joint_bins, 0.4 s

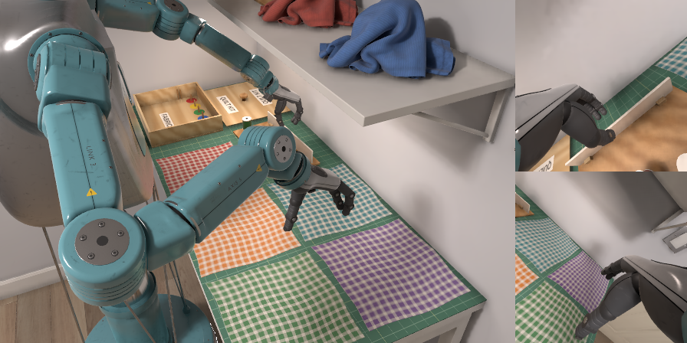R joints -22 67 17 127 50 -63 31, 383 -403 1030, 0 0 -100, 100 0 0, 96, tips 15 -12 123, 21 106 124, 4 106 125. L joints 76 18 -111 57 48 -39 73, 618 160 883, 0 0 -100, -100 -4 0, 32, tips 15 -23 124, 21 -70 125, 4 -70 125. Torso joints 420. Base. Camera 53 -920 1587, 31 74 -59, 91 -41 -4

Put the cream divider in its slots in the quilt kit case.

128 128 128 128 128 128 128 255 128 128 128 128 128 128 128 128 128 124 125 128 122 128 131 127 85 128 128 128 128 128 128 128 128 128 128 128 128 128
